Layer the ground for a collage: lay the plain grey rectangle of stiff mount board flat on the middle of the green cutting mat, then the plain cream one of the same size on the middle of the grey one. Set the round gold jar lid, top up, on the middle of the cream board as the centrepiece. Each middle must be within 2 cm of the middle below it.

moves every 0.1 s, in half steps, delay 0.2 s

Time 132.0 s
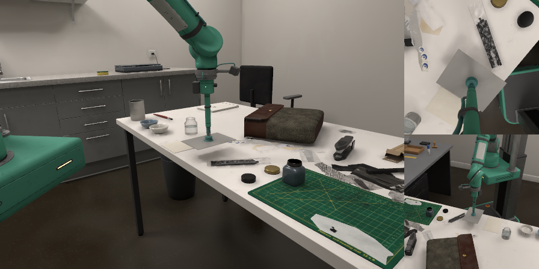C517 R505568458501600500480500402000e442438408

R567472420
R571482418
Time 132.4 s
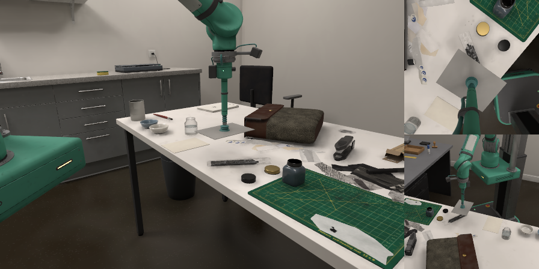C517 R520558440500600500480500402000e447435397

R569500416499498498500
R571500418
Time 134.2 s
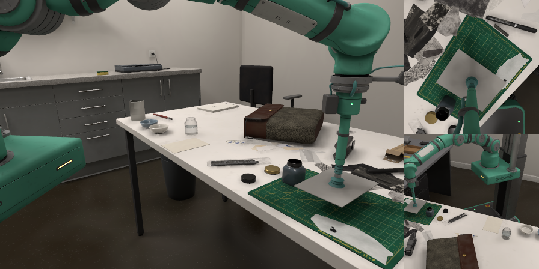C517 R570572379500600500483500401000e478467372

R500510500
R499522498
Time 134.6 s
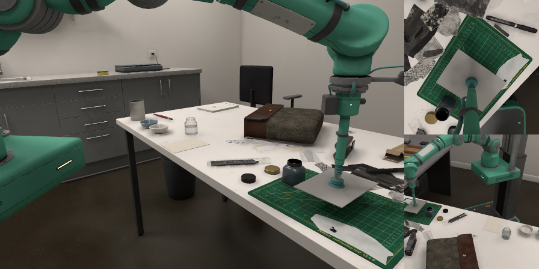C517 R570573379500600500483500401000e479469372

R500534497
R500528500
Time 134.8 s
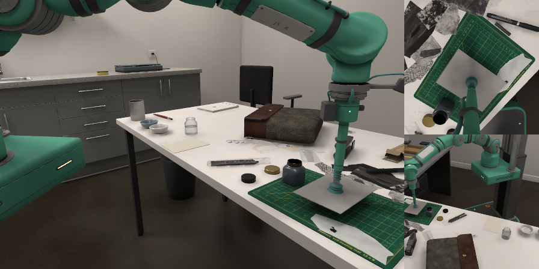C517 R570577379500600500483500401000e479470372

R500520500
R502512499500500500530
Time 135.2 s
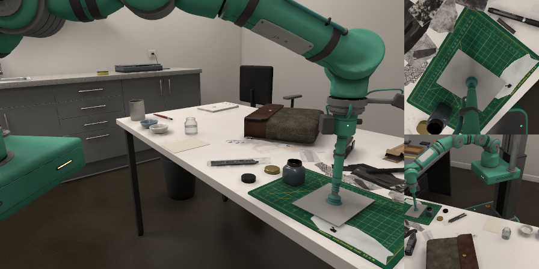C517 R570582379500600500483500401000e480473372

hold
hold
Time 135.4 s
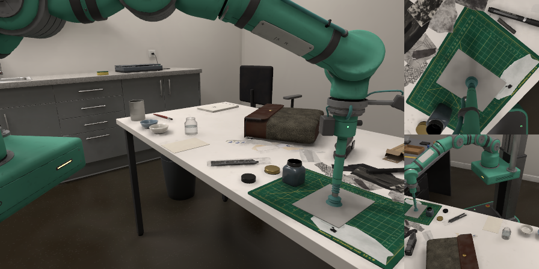C517 R570582379500600500483500401040e480473372

hold
hold
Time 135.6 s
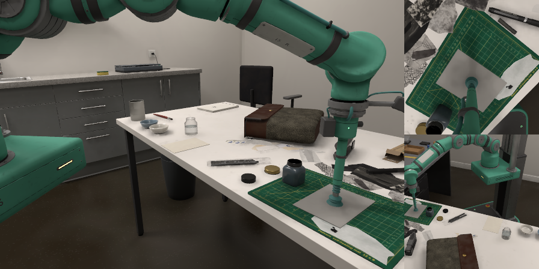C517 R570583379500600500483500401040e480473372

hold
R497486500
R496468501
R492446506
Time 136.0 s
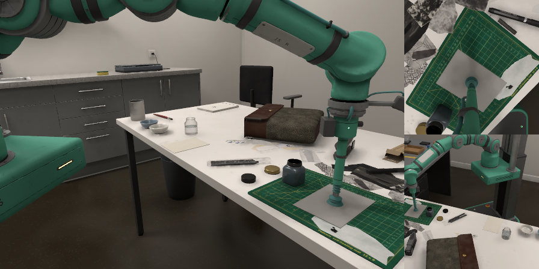C517 R570583379500600500483500401040e480472372

R485428514
R468422534
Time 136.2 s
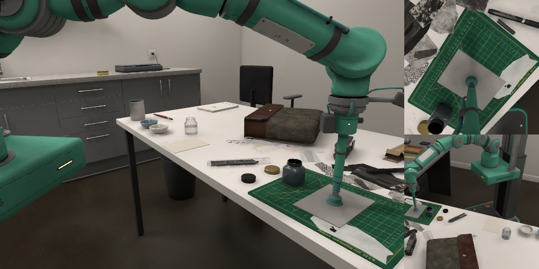C517 R570579379500600500483500401040e478469372

R453426554
R441442568
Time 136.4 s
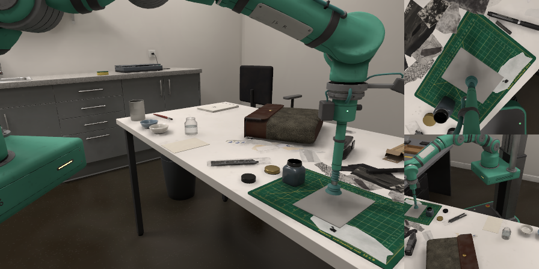C517 R568570381500600500483500401040e475461374

R433460577
R429476582
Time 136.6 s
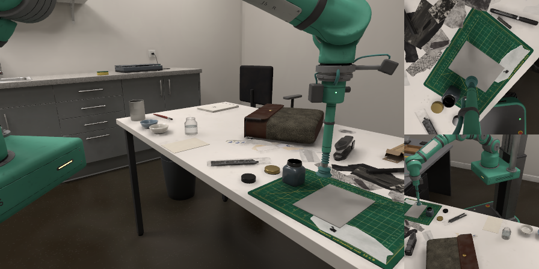C517 R563563388501600500483500401040e470453377

R431484584
R428492583
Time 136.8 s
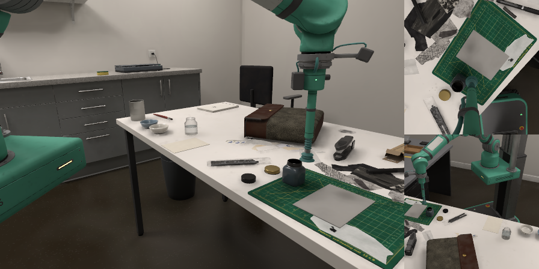C517 R555560397501600500483500401040e465447381

R428496583
R429498585
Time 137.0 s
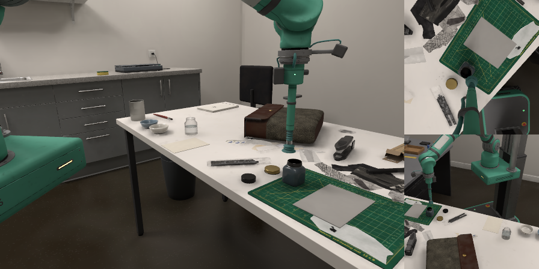C517 R549559404501600500483500401040e462445383

R431498584
R429496582
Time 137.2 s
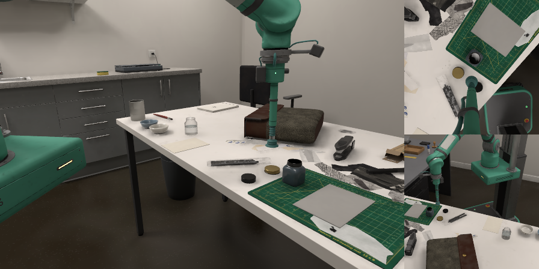C517 R540558416501600500483500401040e456440390

R429496582
R428498583
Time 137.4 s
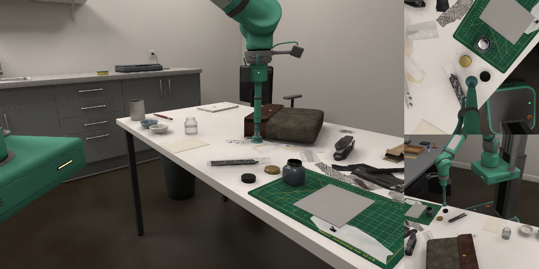C517 R534559424500600499483500401040e453439392

R428498583
R431496584
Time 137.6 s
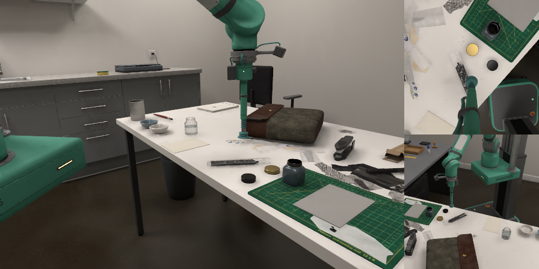C517 R524559435501600499483500401040e447436398

R429498582
R429498582
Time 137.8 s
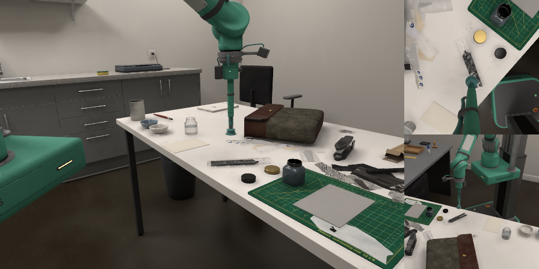C517 R517558445501600499483500401040e443435402

R431498584
R431500584
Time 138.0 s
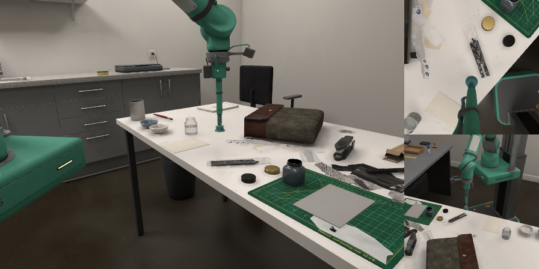C517 R509559454500600499483499401040e440434406

R429506582
R433512580
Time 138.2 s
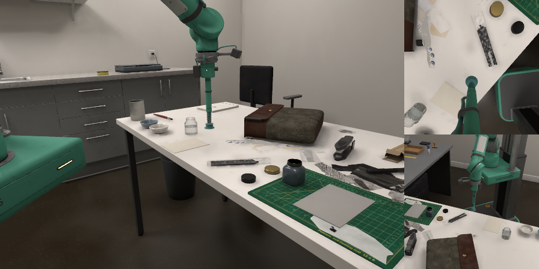C517 R501559464501600499483499401040e437435410

R438520573
R450528556
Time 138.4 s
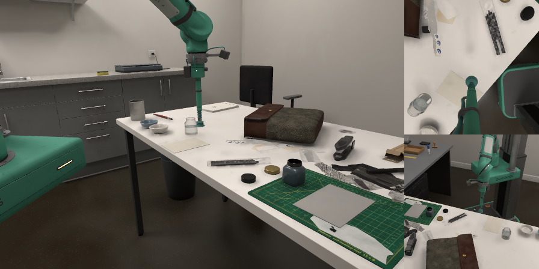C517 R494560473501600499483499401040e434436415

R465532542
R480530523
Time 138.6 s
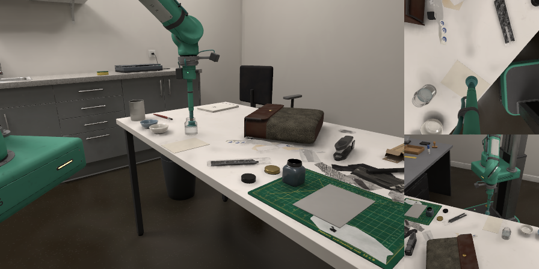C517 R487563481500600499483499401040e432438419

R490526507
R497512502
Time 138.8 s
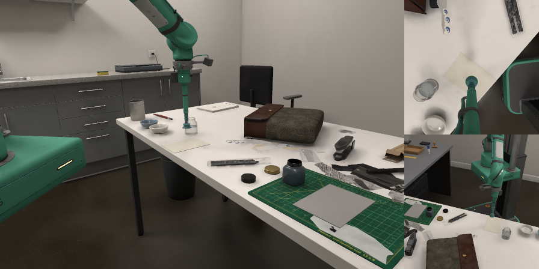C517 R484567486500600499483499401040e432441422

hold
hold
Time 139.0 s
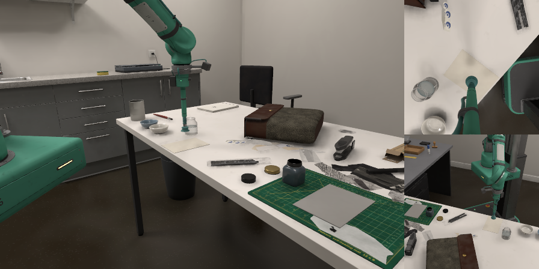C517 R483569486500600500483500401040e432441422

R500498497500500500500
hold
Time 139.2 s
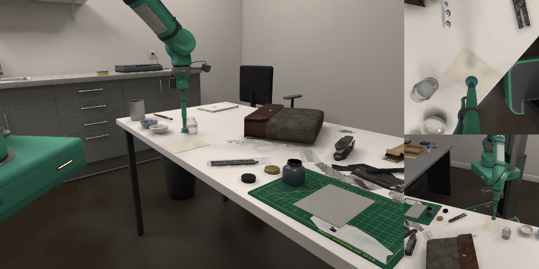C517 R483569486500600500483500401040e432441422

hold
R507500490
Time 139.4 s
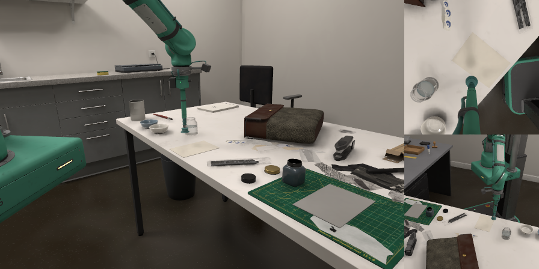C517 R483569486500600500483500401040e432441422

R513504480
R518518474
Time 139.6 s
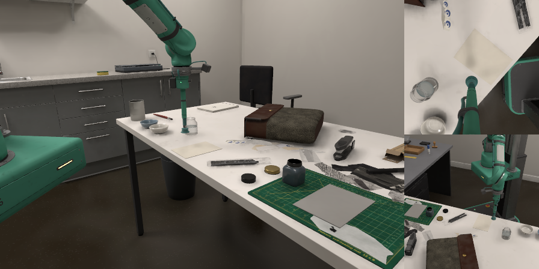C517 R483569486500600500483500401040e432441422

R522530473
R519538478
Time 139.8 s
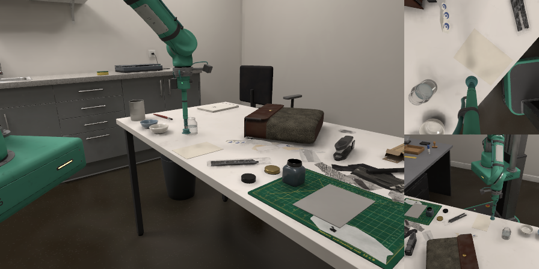C517 R485570484500600500483500401040e434442421

R510538487
R504534492
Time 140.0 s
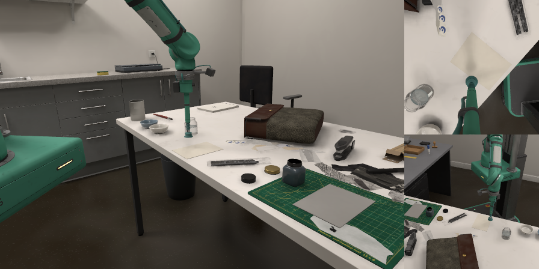C517 R488575481500600500483500401040e436444421

R501528494500500500460
R502518499
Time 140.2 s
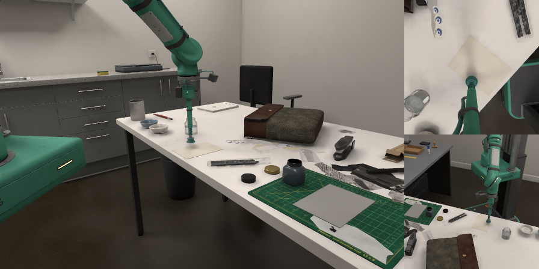C517 R488579480500600500483500401040e437446422

R500512500
R499506498
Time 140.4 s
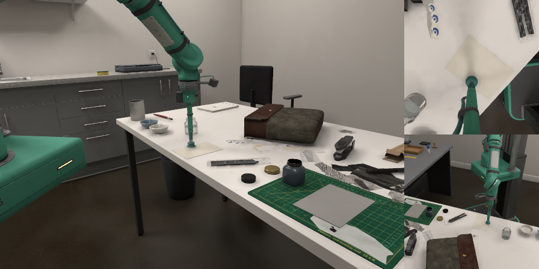C517 R489582479500600499483499401040e438448422

hold
hold
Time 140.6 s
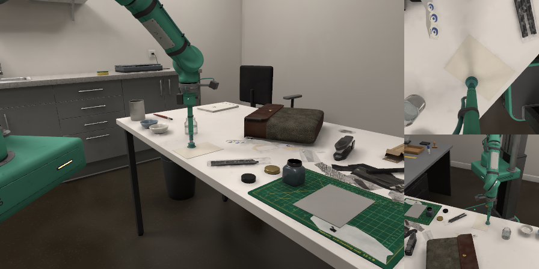C517 R489583480500600500483500401000e438448422

hold
R500500500500500500530
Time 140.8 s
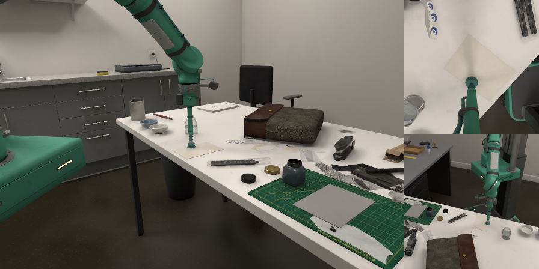C517 R489583479500600500483500401000e438448423

hold
hold
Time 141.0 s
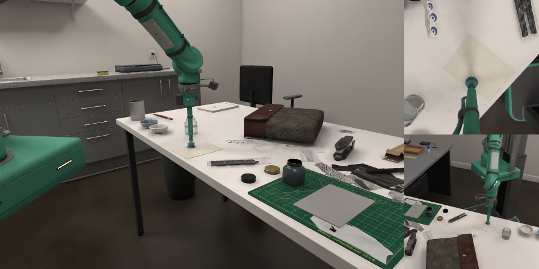C517 R489583479500600500483500401000e438448423

R502500499
hold
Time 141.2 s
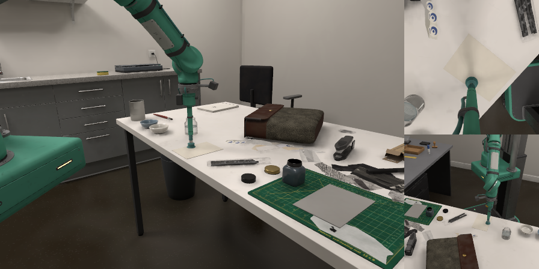C517 R488583479500600500483500401000e438448423

hold
R500496497
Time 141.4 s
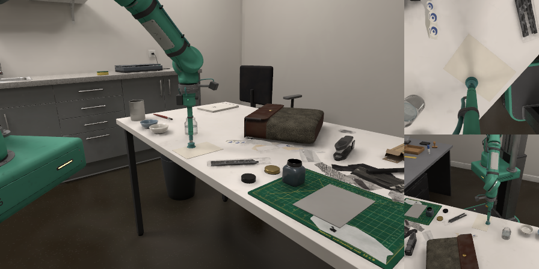C517 R489583480500600500483500401040e438448423

R500486497
R500472497
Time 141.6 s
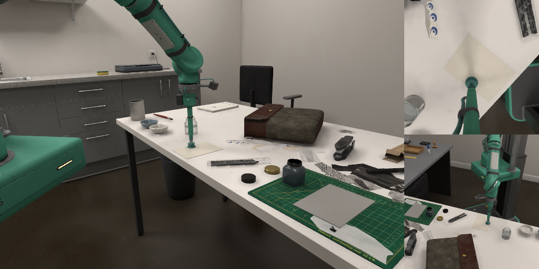C517 R489583480500600500483500401040e438448422

R504450495
R507434490
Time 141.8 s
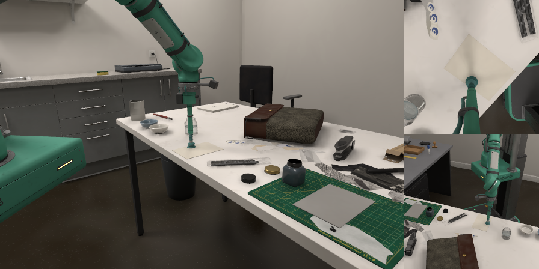C517 R489581479500600500483500401040e437446422

R517444477
R526466465
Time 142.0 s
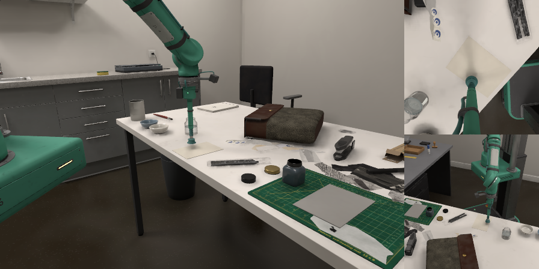C517 R490574478500600500483500401040e436442419

R526484468
R519492478
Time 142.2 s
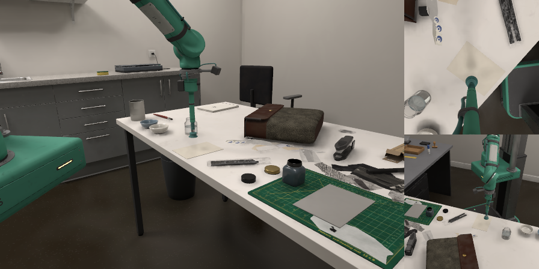C517 R492570475500600500483500401040e436440417

R509498488
hold
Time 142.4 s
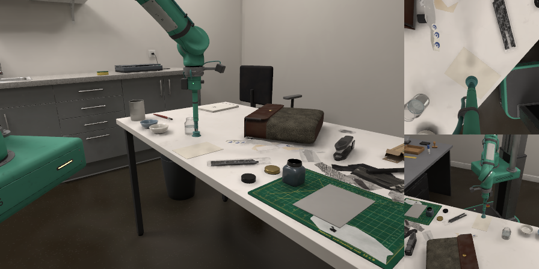C517 R495569472500600500483500401040e437440415

hold
R499498498
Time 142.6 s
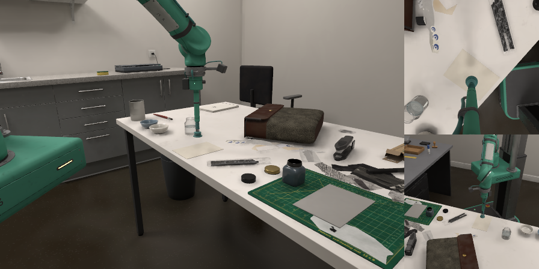C517 R495569472500600500483500401040e438440415

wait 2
R499496498
R498496497
hold
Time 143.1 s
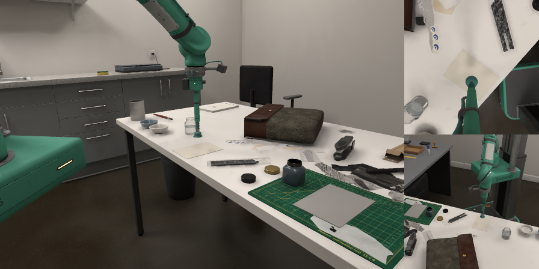C517 R495569472500600500483500401040e437440415

hold
hold
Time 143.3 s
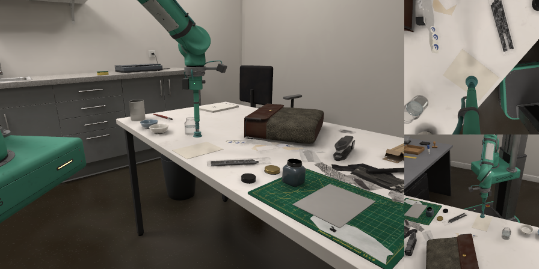C517 R495569472500600500483500401040e437440415

R497510500
R497526500
R497538500
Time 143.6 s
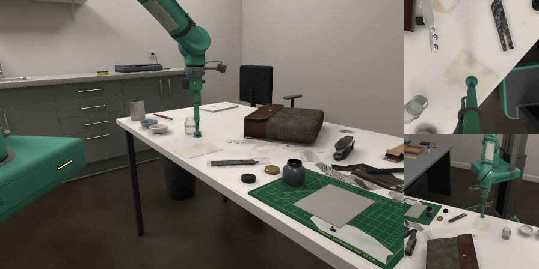C517 R495570472500600500483500401040e438440415

R500544500
R500540500
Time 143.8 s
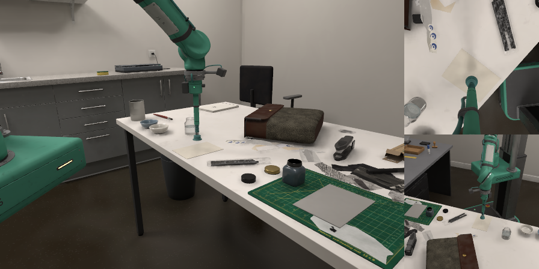C517 R494574472500600499483499401040e439442416

R499532498502500499460
R499522498
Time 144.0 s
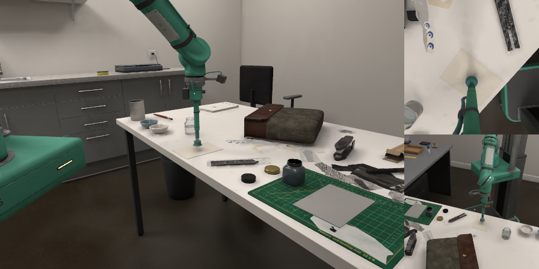C517 R495580472499600499483499401040e440445418

R499516498
hold
